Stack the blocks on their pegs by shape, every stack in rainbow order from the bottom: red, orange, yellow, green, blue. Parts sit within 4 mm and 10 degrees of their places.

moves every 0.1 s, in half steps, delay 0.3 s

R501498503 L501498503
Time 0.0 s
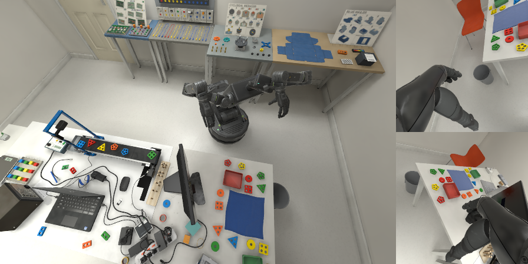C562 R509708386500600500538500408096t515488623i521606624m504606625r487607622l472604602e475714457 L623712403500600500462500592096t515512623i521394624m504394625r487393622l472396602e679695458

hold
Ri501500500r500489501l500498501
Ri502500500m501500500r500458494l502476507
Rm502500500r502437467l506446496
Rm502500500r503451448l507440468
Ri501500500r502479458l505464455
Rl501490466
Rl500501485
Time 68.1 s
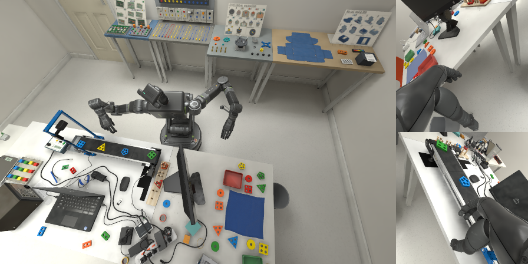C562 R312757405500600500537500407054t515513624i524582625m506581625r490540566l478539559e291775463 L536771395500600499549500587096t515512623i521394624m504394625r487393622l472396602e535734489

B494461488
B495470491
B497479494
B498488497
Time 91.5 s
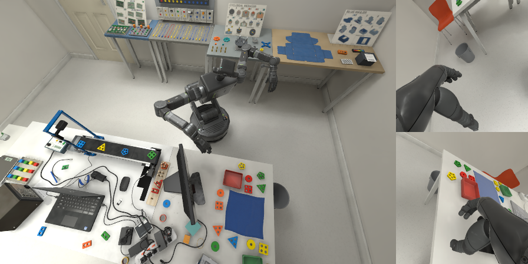C562 R516757350500600500581500441056t515511624i524582625m506582625r490540566l479539560e437719413 L668771514500600500496500600096t515512623i521394624m504394625r487393622l472396602e619734595

B536545515
B531538512
B526532510
B520525508
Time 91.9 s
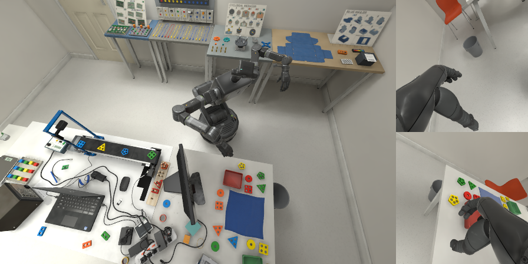C562 R550757345500600500583500445056t515511624i524582625m506582625r490540566l479539560e468719404 L694771515500600500491500600096t515512623i521394624m504394625r487393622l472396602e641734594

B514517506
B507509503
hold
hold
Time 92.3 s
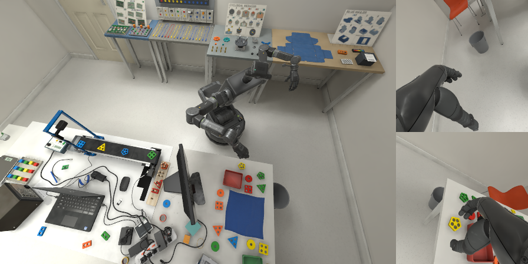C562 R568757342500600500585500447056t515511624i524582625m506582625r490540566l479539560e485720399 L707771516500600500488500599096t515512623i521394624m504394625r487393622l472396602e653734594

hold
hold
hold
hold
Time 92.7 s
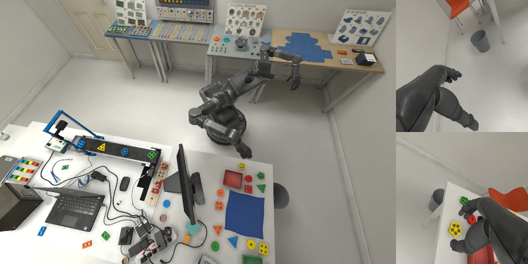C562 R569757342500600500585499447056t515511624i524582625m506582625r490540566l479539560e486719399 L708771517501600500488501599096t515512623i521394624m504394625r487393622l472396602e654734594

hold
R506506479500504500500t500497500i500503500m500503500
R515516454500508500500t500496500i500505500m500505500
R524528430500512500500t500496500i500504500m500504500
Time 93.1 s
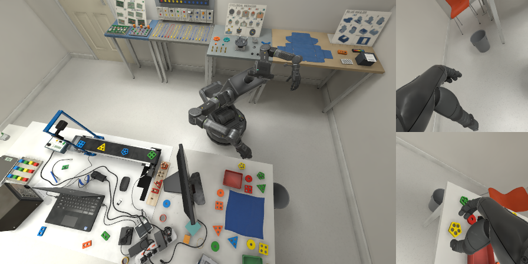C562 R569757342500600500585500447056t515511624i524582625m506582625r490540566l479539560e486719399 L709771516500600500488500599096t515512623i521394624m504394625r487393622l472396602e654734594

R528534414500518500500
R529538406500522500500
R529540408498522499500
R526540416498520499500
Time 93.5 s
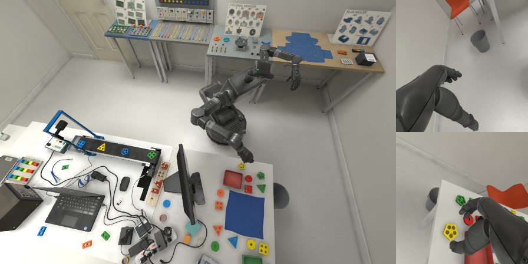C562 R573761331500600500581500441064t515508624i524586625m506587625r490540566l479539560e496714393 L708771516500600500488500599096t515512623i521394624m504394625r487393622l472396602e654734594

R523536423498518499500
R518528441498514499500
R513520460498508499500
R505508481
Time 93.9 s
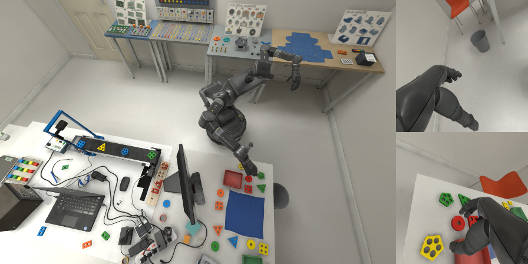C562 R579770312500600501571501430065t515507624i524587625m506587625r490540566l479539560e511714384 L709771516500600500488500599096t515512623i521394624m504394625r487393622l472396602e654734594

R500500494
hold
hold
hold
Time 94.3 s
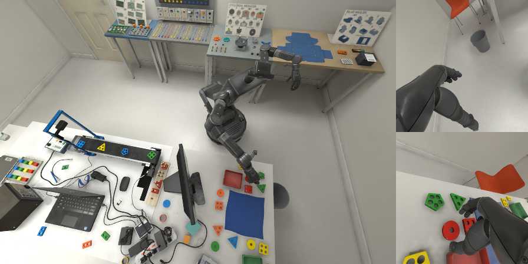C562 R582774304500600501568500426065t515507624i524587625m506587625r490540566l479539560e516715381 L709771516500600500488500599096t515512623i521394624m504394625r487393622l472396602e654734594

hold
hold
R497498501
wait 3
R500512500t500502500i500499500m500499500
R503528499t500507500i500497500m500497500r500500499l500500499
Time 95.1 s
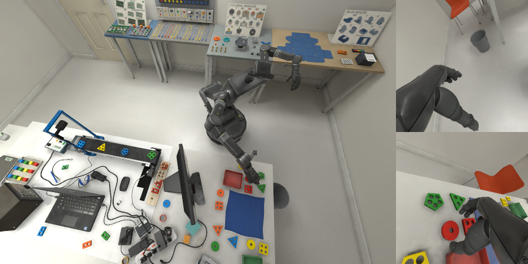C562 R581774304500600500568500426065t515507624i524587625m506587625r490540566l479539560e516715381 L709771516500600500488500599096t515512623i521394624m504394625r487393622l472396602e654734594

R503538497t500502500m500498500l500499500
R501536498t500504500i500497500m500498500
R500528500t500499500i500499500
R499520502r500500501
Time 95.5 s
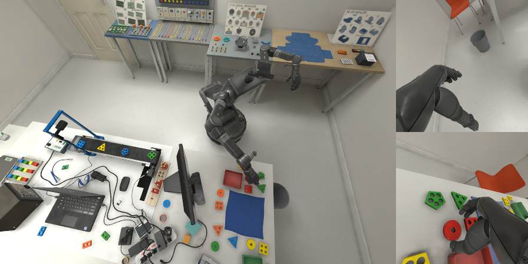C562 R582780304500600500568500426058t515511625i524584625m506585625r490540566l479539559e517717380 L709771516500600500488500599096t515512623i521394624m504394625r487393622l472396602e654734594

R499512502t500498500l500501500
R497506501
hold
hold
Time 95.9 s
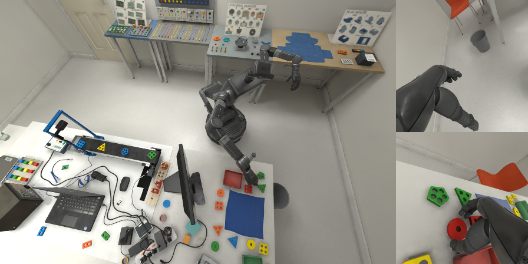C562 R582785304500600500568500426058t515511625i524583625m506584625r490540566l479539560e517719380 L709771516500600500488500599096t515512623i521394624m504394625r487393622l472396602e654734594

R499498502
hold
Rt500503500i500497500m500497500
Rt500508500i500492500m500492500
Rt500512500i500489500m500488500
Rt500504500i500498500m500498500r500500499l501500499
Rt501509499i499497500m500498499r500500497l501500498
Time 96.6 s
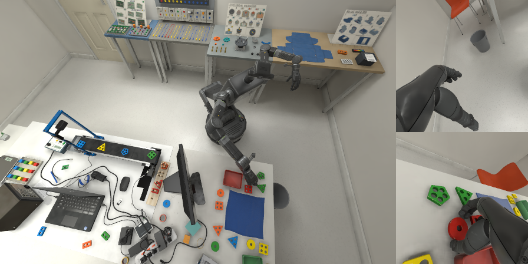C562 R582785304500600500568500426052t515513625i524580625m506581625r490540566l478539560e517720380 L709771516500600500488500599096t515512623i521394624m504394625r487393622l472396602e654734594

R499498502499500502500t501516497i499495499m500496498l501500497
Ri499493499m500494498r500500497
Rt501516497i499490498m500491498r500500497l500500497
Rr500500497
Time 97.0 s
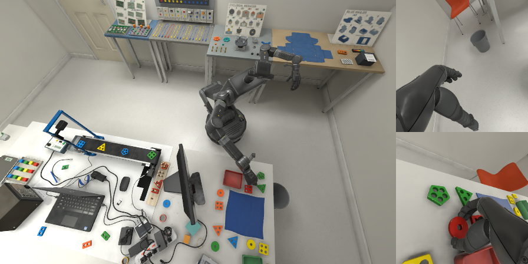C562 R582785304500600500568500426046t515517624i524578626m506578625r490540564l479539558e517719380 L709771516500600500488500599096t515512623i521394624m504394625r487393622l472396602e654734594

Rr500500497l500500498
Rr500500497l501501498
hold
Rr500501497l500501498
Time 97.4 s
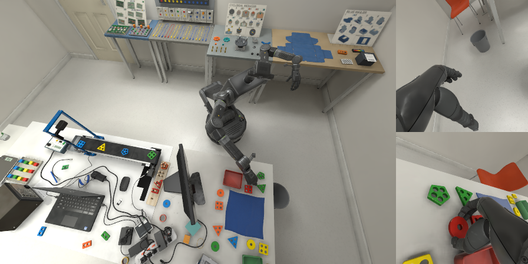C562 R582785304499600500568500426045t515517624i524577625m506577625r490540561l479540555e517719380 L709771516500600500488500599096t515512623i521394624m504394625r487393622l472396602e654734594

R499494502
R499482502499500497500
R496466500r500501499l500501499
R481444493
R465424485
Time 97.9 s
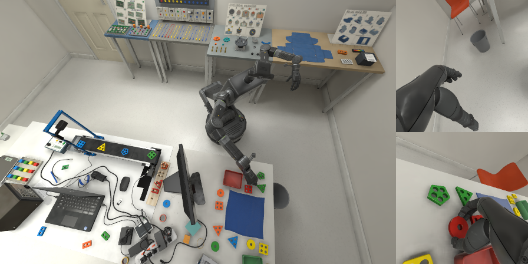C562 R582785304499600500568500426045t515517624i524577625m506577625r490541557l479541552e517719380 L709771516500600500488500599096t515512623i521394624m504394625r487393622l472396602e654734594

R448418478r499501499
R437420474
R428428470
R423438466
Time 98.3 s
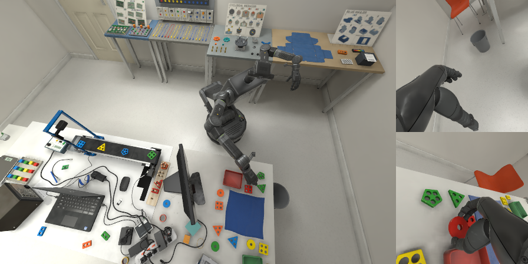C562 R577772301501600499568499426045t515517624i524577625m506577625r490542556l478542551e514716382 L709771516500600500488500599096t515512623i521394624m504394625r487393622l472396602e654734594

R423456466
R425474467
R437490474
R455500483
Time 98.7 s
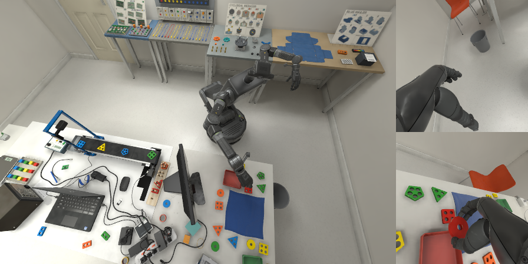C562 R561758294501600499568499426045t515517624i524577625m506577625r490542556l478542551e514716382 L709771516500600500488500599096t515512623i521394624m504394625r487393622l472396602e654734594

R478502491
hold
hold
R499496502
